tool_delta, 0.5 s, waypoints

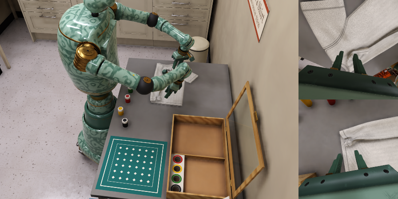R 95 1195 1197, -41 91 4, 11 0 99, 38. L 170 1195 1454, -26 97 1, -85 -22 -48, 30. Base. Camera 1261, -1 72 69, 100 1 0

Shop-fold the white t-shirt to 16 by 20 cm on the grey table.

R473497485499483500497 L480523503520525459500
